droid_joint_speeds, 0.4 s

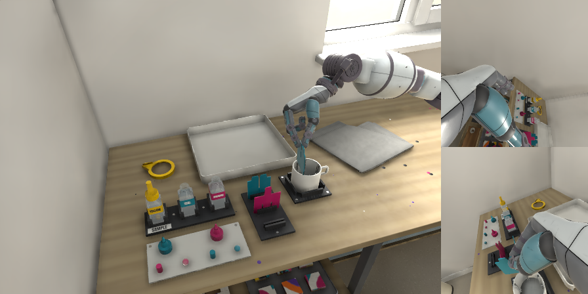R joints -18 94 80 108 115 -59 46, 711 -387 184, -2 72 -69, 99 -10 -13, 0, tips 21 49 153, 25 66 155, 9 55 79. L joints 105 70 -12 134 88 -73 133, 618 212 356, 35 -92 -18, -82 -39 43, 119, tips 21 13 152, 30 -130 154, 6 -130 154. Torso joints 150. Base. Camera 821 304 670, 14 -79 -59, -99 -13 -6

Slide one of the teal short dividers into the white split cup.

[-0.06, 0.05, -0.04, -0.27, 0.45, -0.20, -0.71, 1.00, 0.000, 0.000, 0.000, 0.000, 0.000, 0.000, 0.000, 0.000, 0.000, 0.00, 0.00, 0.00, 0.00, 0.00, 0.00, 0.00, 0.00, 0.000, 0.000, 0.000, 0.000, 0.000, 0.000, 0.000, 0.000, 0.000, 0.000, 0.000, 0.000, 0.000]
